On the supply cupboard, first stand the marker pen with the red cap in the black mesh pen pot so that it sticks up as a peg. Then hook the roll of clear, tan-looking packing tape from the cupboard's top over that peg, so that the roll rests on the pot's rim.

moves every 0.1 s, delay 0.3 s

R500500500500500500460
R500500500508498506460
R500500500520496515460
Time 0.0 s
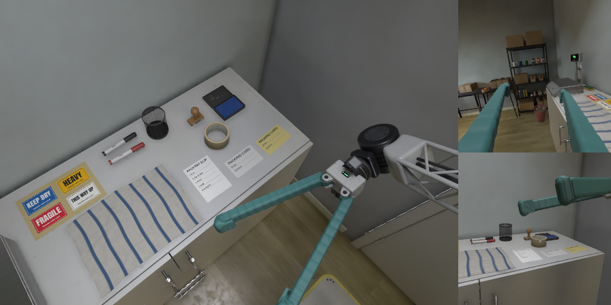C561 R516663271422517440445524580190e626571233

R500500500528494522500
R500500500530493524500
R500500500531493524460
R500500500531493524460
R500500500531493524460
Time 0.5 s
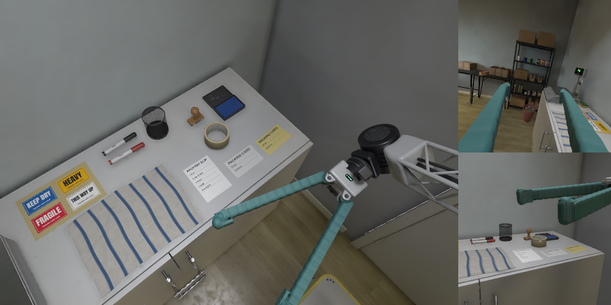C561 R516663271422517440438478575179e626571233

R500500500531493524460
R500499499531493524460
R500500500531493524460
R500500500532493525460
R500500500532493525460
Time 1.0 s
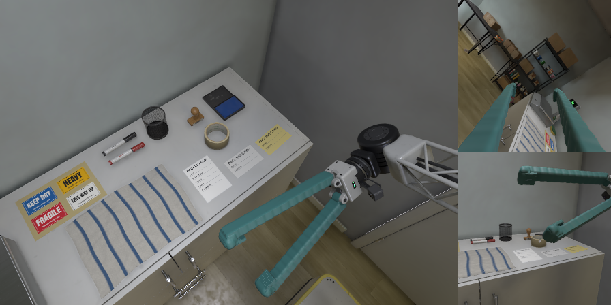C561 R516663271422517440455419536134e626571233

R495501507529494520460
R483505521525495510460
R473508534521496502460
R468509540519496499460
R466509543519497499460
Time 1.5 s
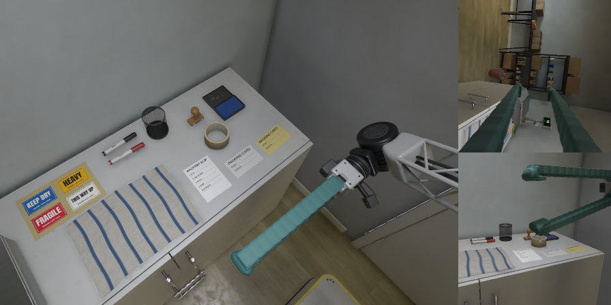C561 R513664275422522441487403481089e625571234

R465509543519497499460
R465509544519497499464
R465509544519496499500
R465509544518496500500
R465510544518495499500
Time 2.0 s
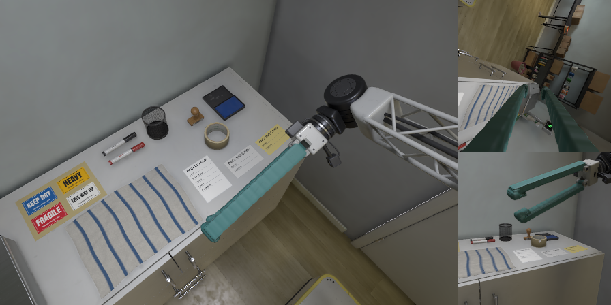C561 R495669298430545445488416447044e616574246

R466509544518494499500
R465509544518494499500
R465510544517494499500
R465510543517493498500
R465510544517492498500
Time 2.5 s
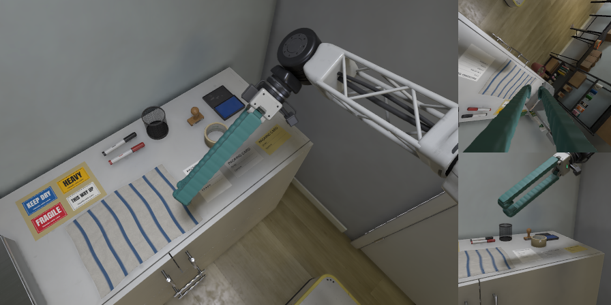C561 R477674321440565453495439421026e603581260

R465509544516491498500
R466509544516490497500
R465510543515490497500
R472508535512492498500
R485505519507496500500
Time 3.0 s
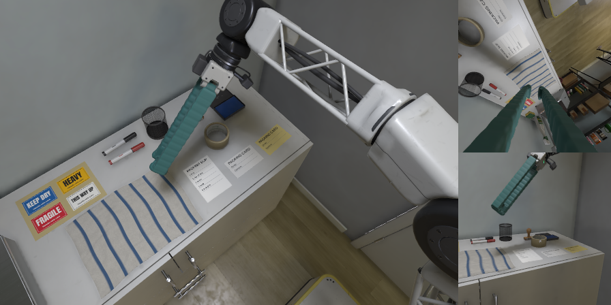C561 R459679345453581465508464407026e583592277

hold
hold
hold
R494509513504497498500
R487517526508492496500
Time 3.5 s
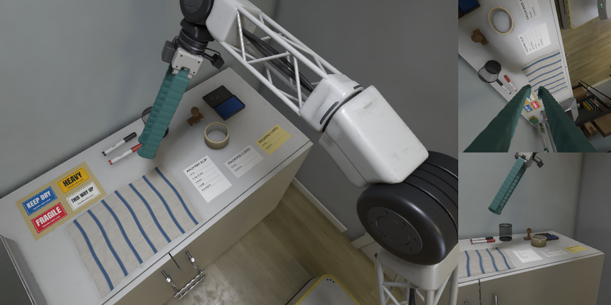C561 R452681354457586471516475404026e575598283

R481526533509489496500
R482526534510489496500
R482529535510489496500
R482530532509489496500
R483533531509489495500
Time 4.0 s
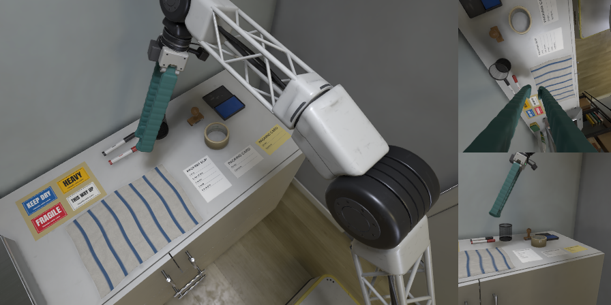C561 R446690367467591476528485405026e562610293

R484535528509489495500
R485538522508489495500
R488538517508489495500
R491534510508488494500
R495525504507489495500
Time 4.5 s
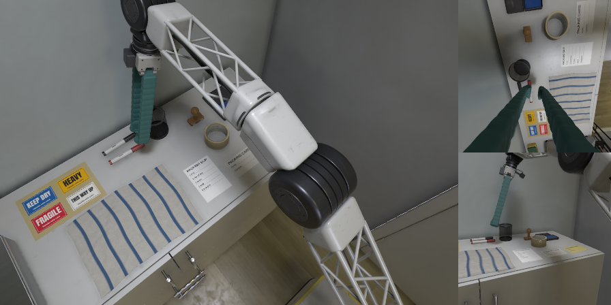C561 R437708382480597485547496412026e543631305

R498514501505493497500
R500503501
hold
R500500500
R500501499
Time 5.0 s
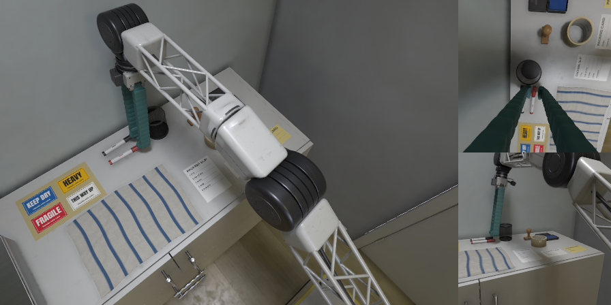C561 R435719385489599491560500420026e536637304

R499510499
R498520498
R498522498
R499518498
R499513499
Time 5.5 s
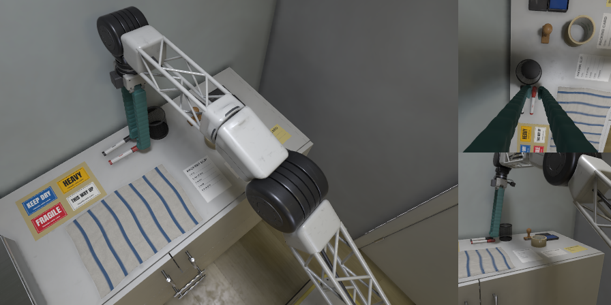C561 R434723385488599492559500420026e536636303

R499510500
hold
R500502500
R500502500500500500490
R500502500500500500490
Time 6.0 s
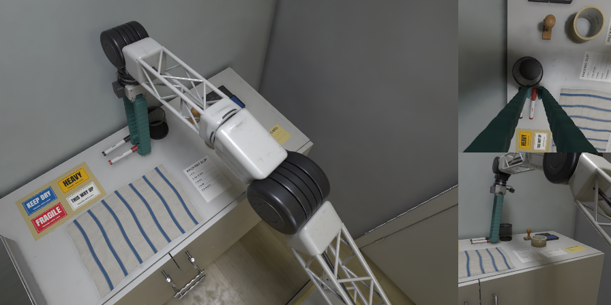C561 R433730384488599492559500420026e536635302

R500502500500500500490
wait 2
R500502500500500500490
R500502500500500500490
R500502500500500500490
R500502500500500500490
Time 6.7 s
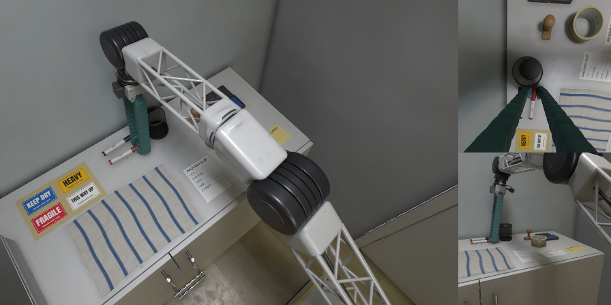C561 R433730384489599492559500419019e536635302

hold
hold
hold
hold
hold
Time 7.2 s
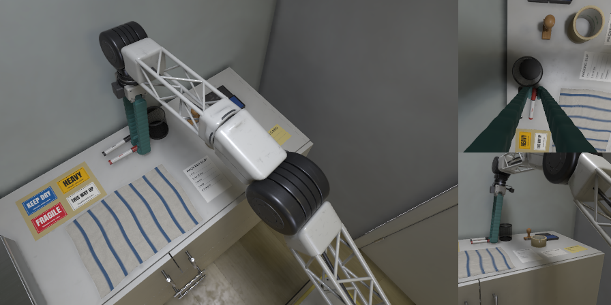C561 R433730384489599492559500419018e536635302

R499482503505498498500
R497463506510495496500
R496452506514492494500
R495456506516491493500
R495457505517491493500
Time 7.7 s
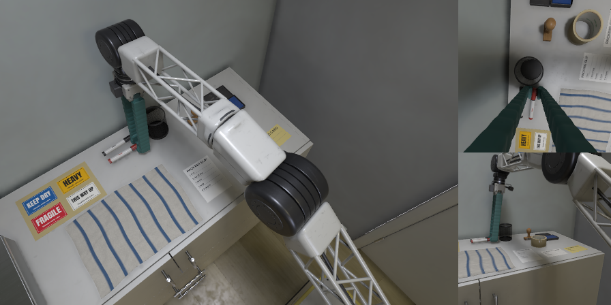C561 R433722385491600498562504422018e534634300

R495457505517491493500
R496459505517491493500
R497461505517491493500
R499462506518491494500
R502466508518491494500
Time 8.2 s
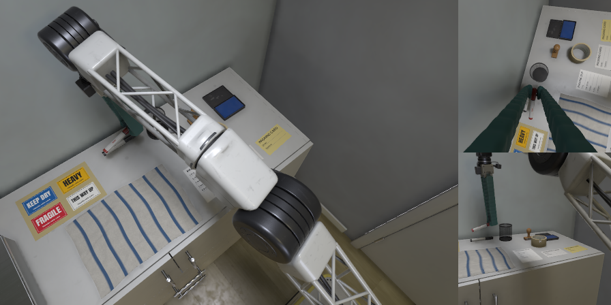C561 R431700388502597526575515436018e528629286

R505470510517491494500
R507475511517491494500
R508479510517491494500
R508481509517491494500
R509485509516491493500
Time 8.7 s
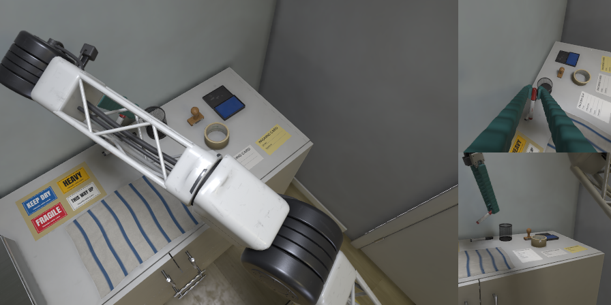C561 R432683393506584554587522455018e533615268

R509488508516491493500
R509491507516491494500
R509492505516491494500
R509493504515491494500
R510495505515492493500
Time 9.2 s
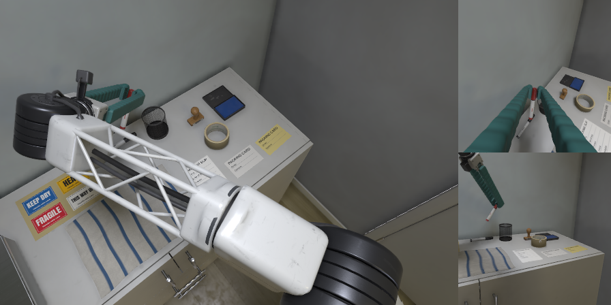C561 R436675398505562578595521478018e544601254

R510496504515492493500
R510497503515491494500
R510499502515491494500
R511501502515492493500
R511504502515492493500
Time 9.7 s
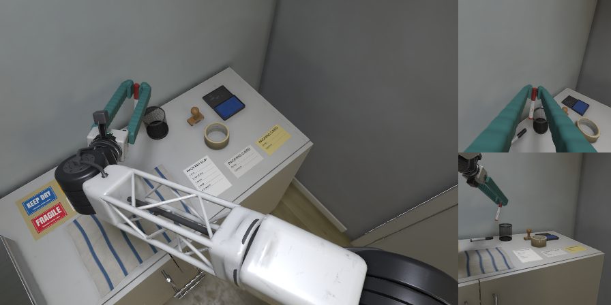C561 R441672400496537593599513499018e554593246

R511506502514492494500
R506504501509495496500
R502501501
hold
hold
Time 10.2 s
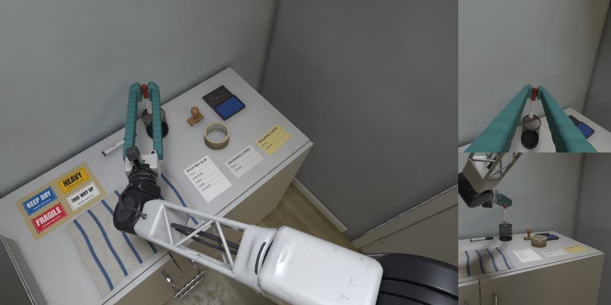C561 R446674400484513598599500516018e558591246

R500518500
R501535501
R501541501501500499500
R501536500
R500531500
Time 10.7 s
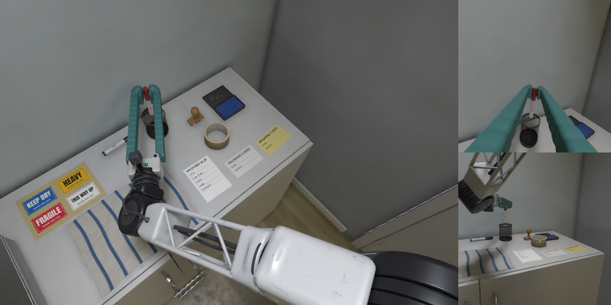C561 R446682401485514598599500515018e555593247

R500527501
R500521500
R501517500499500500500
R501513500
R500509500
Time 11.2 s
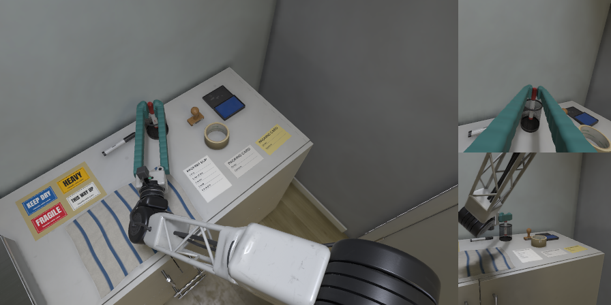C561 R447697401485513598599499515018e547598251

hold
R500501500
hold
hold
R500500500
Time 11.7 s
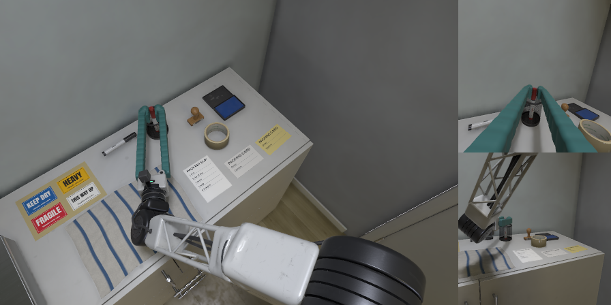C561 R447702401485514598599499515018e546600252

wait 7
R500500500500500500526
hold
hold
hold
hold
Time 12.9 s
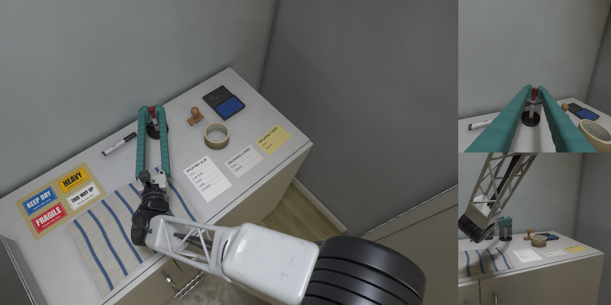C561 R447702401485514598599499515018e546600252

hold
hold
hold
R502499497500500500540
R506497486499500500540
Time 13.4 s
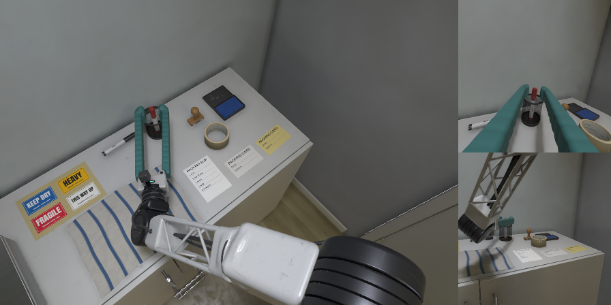C561 R447702401485514598599499515044e546600252

R513496475498500500540
R526497470495500499540
R536501472491500499540
R544502478489500498540
R548506484488500498540
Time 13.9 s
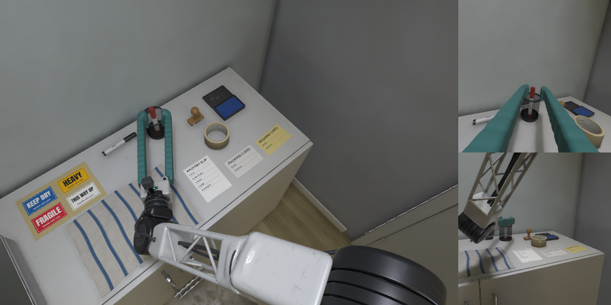C561 R452701392485517597599499516048e552594247

R550507488488500498540
R550507491489500498540
R550508492488501498535
R550509492488501498500
R549511492489501498500
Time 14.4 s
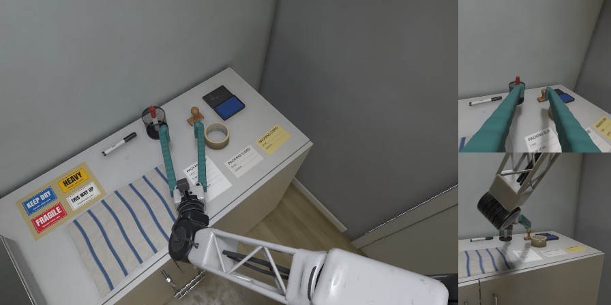C561 R477703383483534593598500518092e577581237

R545515494489501498500
R535520498490501498500
R523521502492501498500
R511515502
hold
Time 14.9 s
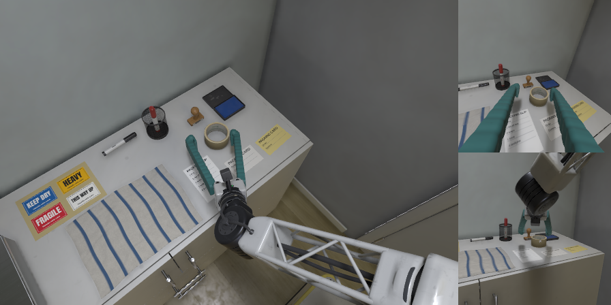C561 R501710379484551585598501518118e598574231

hold
hold
R498509512
R496519522
R495522526
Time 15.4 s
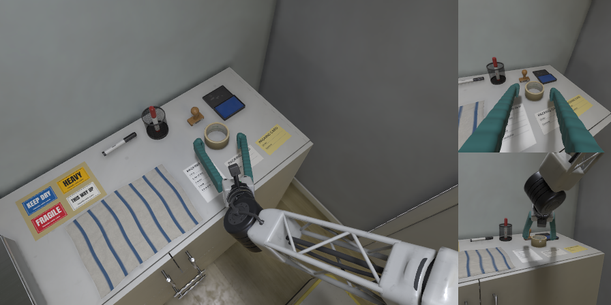C561 R504714379485554583598500517118e598574232

R496516522500500500486
R497514519
R497511515
R497508512
R498506510
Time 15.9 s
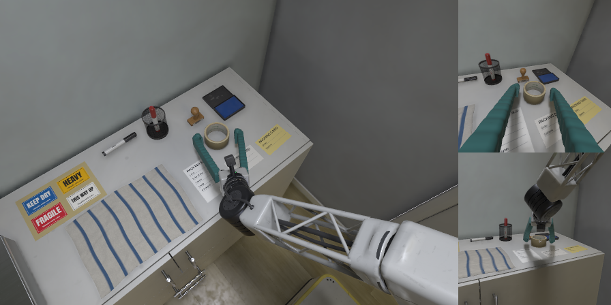C561 R502723391486555582599500517117e590579243

hold
R500501501
R500500500
R500500500500500500484
hold
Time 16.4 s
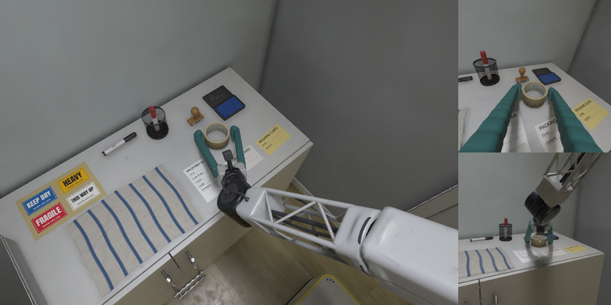C561 R501726395486555582599500517104e587580246

hold
hold
hold
hold
hold
hold
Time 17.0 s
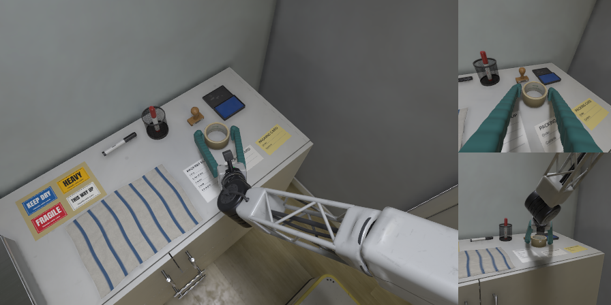C561 R501726395486555582599500517097e587580246

R500500500500500500495
hold
hold
hold
R498487501
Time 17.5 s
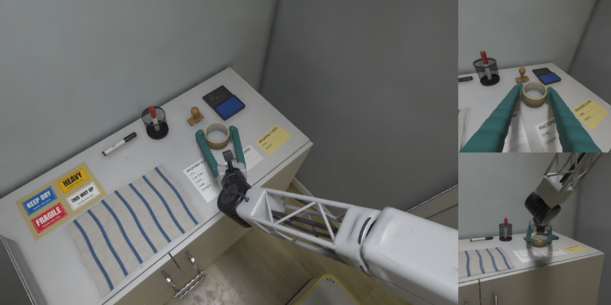C561 R501726395486555582599500517091e587580246

R495472501
R489460501
R482456502
R477456503501499500500
R473458504
R469461505
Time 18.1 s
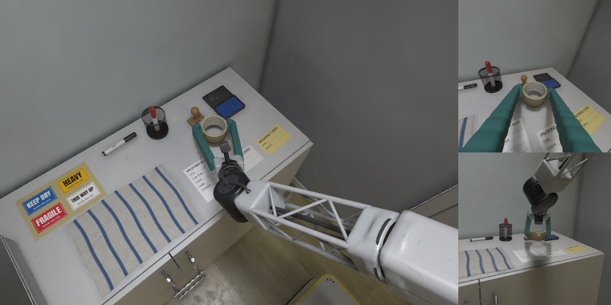C561 R497711396486556582599500517091e591578241

R464465506
R460472506
R456478506
R454485507
R452489507
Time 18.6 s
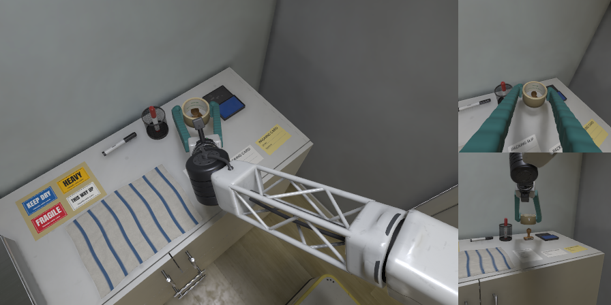C561 R479692398486556582599500517091e586579241

R451494508
R454498507
R461500506
R472499505
R485499503
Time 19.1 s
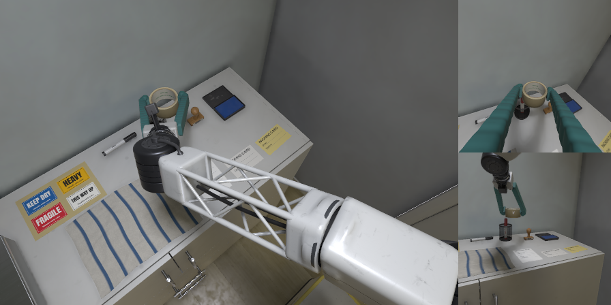C561 R454688402486556582599499517091e569587248

R495499500
hold
hold
R500512500
R500522500
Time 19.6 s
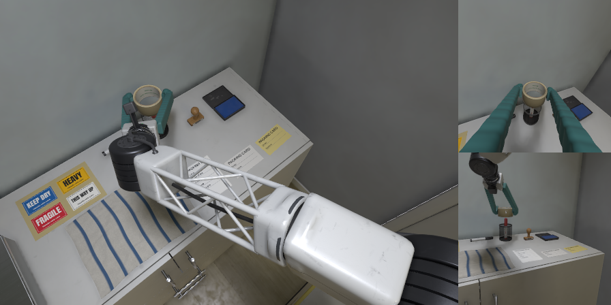C561 R446688403485554583598500518091e564589250

R500525501
R500520500
R500517500499500500500
R500513499
R500509499499500500500
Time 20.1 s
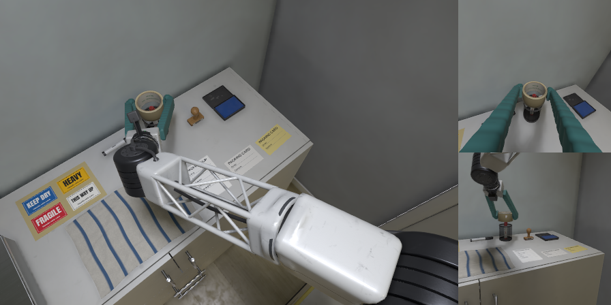C561 R446697404485554583598500518091e562591252

R500506500
R501504501
R501501500
hold
hold
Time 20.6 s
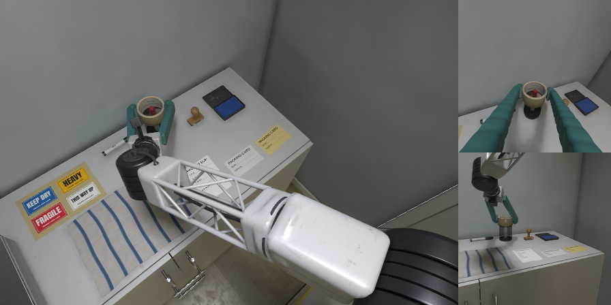C561 R446702404485555582598500518091e560592253

R500501500
hold
hold
hold
hold
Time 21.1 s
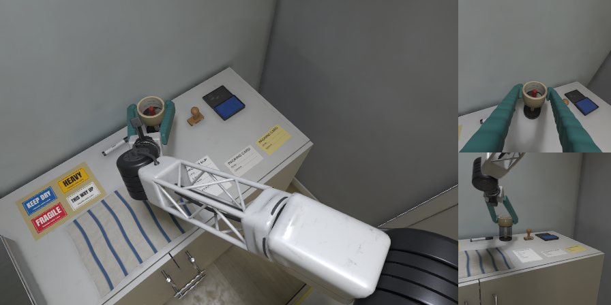C561 R446702403485555582598500518091e560592252

hold
hold
hold
R500501500500500500518
hold
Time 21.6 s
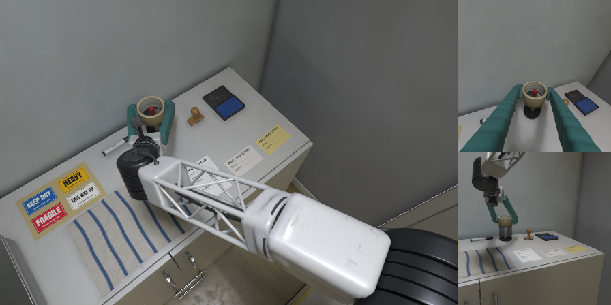C561 R446702403485555582598500518091e560592252

hold
hold
hold
hold
hold
hold
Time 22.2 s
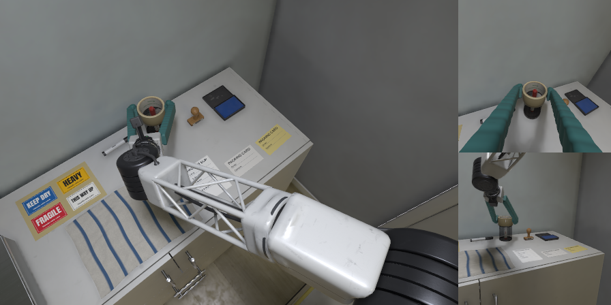C561 R446702403485555582598500518101e560592253

hold
R501495494
R503488487
R505481479
R506478474
R506475471
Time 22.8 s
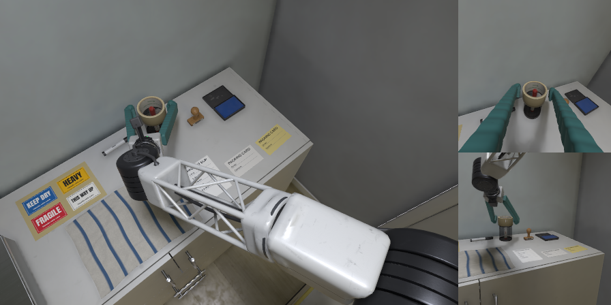C561 R446701402485555582598500518109e562591251

R506474470
R505477473
R505482479
R502491488
R501496496
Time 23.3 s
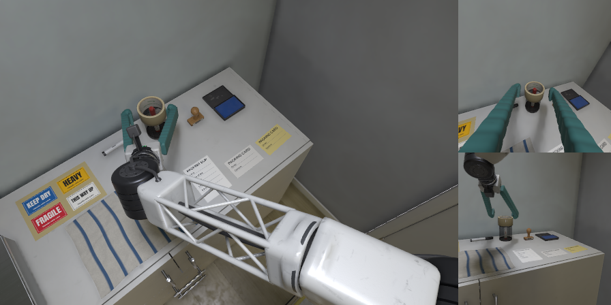C561 R449688387485554583598500518109e570584240

hold
hold
hold
hold
hold
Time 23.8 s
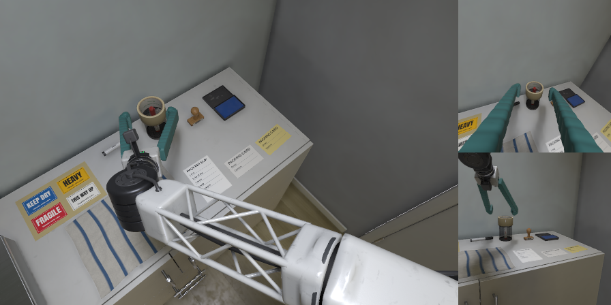C561 R450684383485555582598500518109e572583238

hold
hold
hold
hold
hold
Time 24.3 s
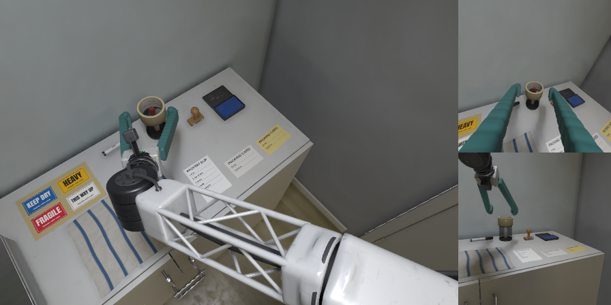C561 R450684383485555582598500518109e572583238

hold
hold
hold
hold
hold
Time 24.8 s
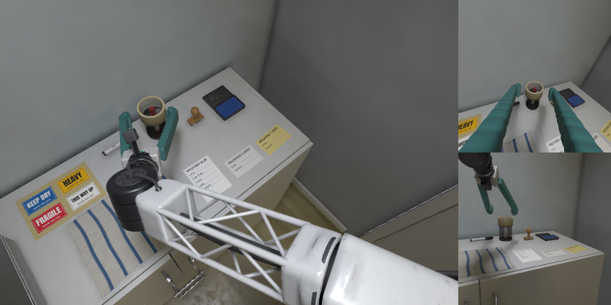C561 R450684383485555582598500518109e572583238

done
